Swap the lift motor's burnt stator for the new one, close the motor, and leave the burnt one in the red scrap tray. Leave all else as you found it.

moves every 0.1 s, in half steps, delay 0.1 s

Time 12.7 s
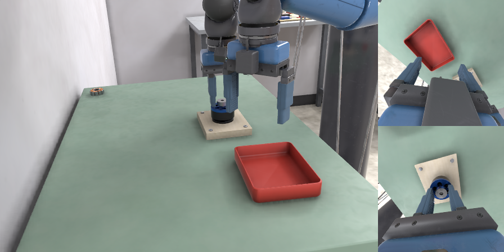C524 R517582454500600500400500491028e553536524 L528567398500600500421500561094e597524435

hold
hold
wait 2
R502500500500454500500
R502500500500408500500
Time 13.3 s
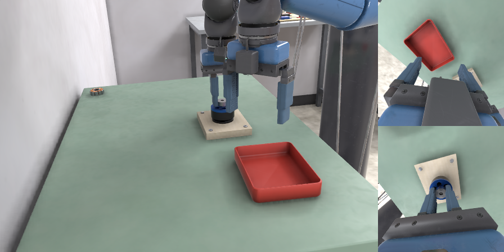C524 R516582454500600500400500491025e553536524 L528567398500600500421500561094e597524435

R502500500500390500500
R502500500500390500500
R502500500500390500500
R502500500500390500500
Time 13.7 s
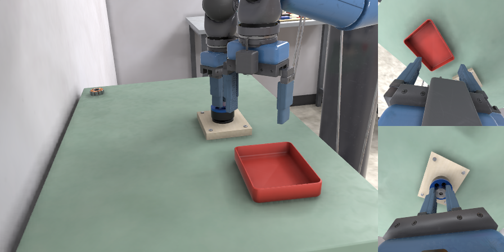C524 R516582454500600500442500419025e553536524 L528567398500600500421500561094e597524435

R502500500500390502500
R502500500500388502500
R502500500500388500500
R502500500500390500500
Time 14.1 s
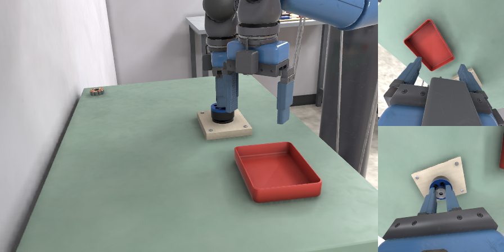C524 R516582454500600500522500402025e553536524 L528567398500600500421500561094e597524435

R502500500500390500500
R502500500500390500500
R502500500500390500500
R502500500500390500500
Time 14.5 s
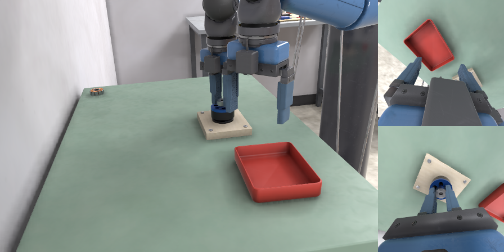C524 R516582454500600500587500451025e553536524 L528567398500600500421500561094e597524435

R502500500500390500500
R502500500500390500500
R502500500500390500500
R502500500500388500500
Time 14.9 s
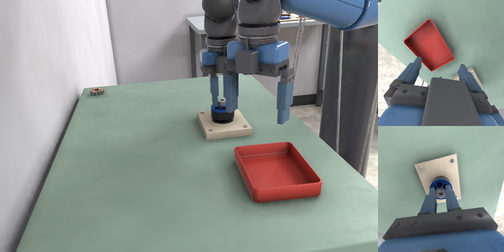C524 R516581454500600500595500531025e553536524 L528567398500600500421500561094e597524435

R502500500500388500500
R502500500500390500500
R502500500500390500500
R502500500500390500500
